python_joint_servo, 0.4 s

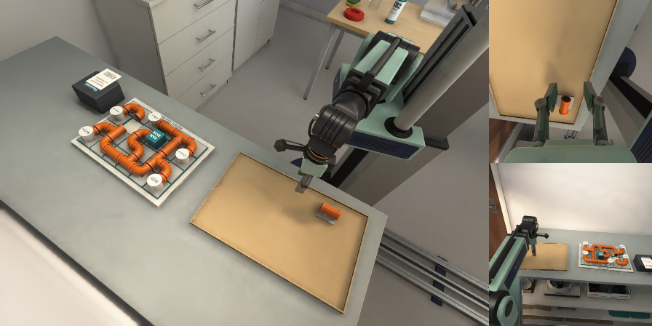R joints -68 97 12 12 0 -97 68, 233 444 115, 1 0 -100, -1 -100 0, 46. Torso joints 610. Base. Camera 361 837 711, 6 -56 -83, -96 -25 10
arm.servo_j([-1.183, 1.700, 0.012, 0.012, -0.008, -1.699, 1.192])
arm.gripper.move(0.046)
torso.move(0.610)
base.move(0.000, 0.000, 0.000)

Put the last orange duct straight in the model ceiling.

arm.servo_j([-1.392, 1.658, 0.008, 0.008, 0.002, -1.662, 1.601])
